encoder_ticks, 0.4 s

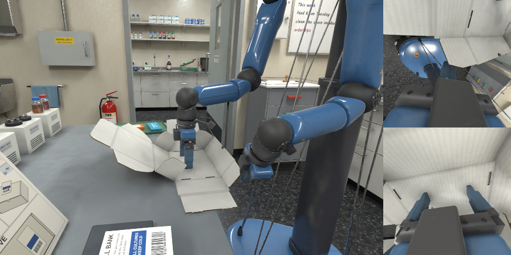R joints -29 13 75 0 -88 26, 460 -6 795, 0 0 -100, 4 -100 0, 93. L joints 19 -18 103 31 -98 -21, 296 168 802, -2 -55 -83, -4 -83 55, 0. Torso joints 744. Base. Camera 562 739 1152, -15 -94 -30, -99 15 2
1720,2199,2902,2048,1043,2349,93,2262,1842,3222,2405,938,1813,0,744,0,0,2048

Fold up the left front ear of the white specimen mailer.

1722,2201,2878,2051,1063,2348,94,2261,1849,3217,2407,936,1816,0,743,0,0,2048
